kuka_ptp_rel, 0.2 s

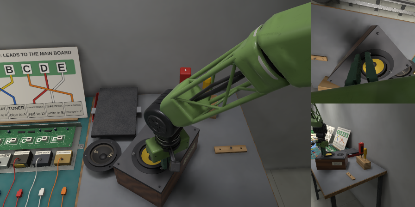R joints -15 29 114 0 37 27, 726 174 139, 0 0 -100, 22 97 0, 13. Torso joints 565. Base. Camera 423 445 840, 55 -42 -72, -63 -78 -2

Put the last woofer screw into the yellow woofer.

PTP_REL {A1 3.34, A2 -1.09, A3 1.85, A4 0.21, A5 -0.85, A6 2.80}
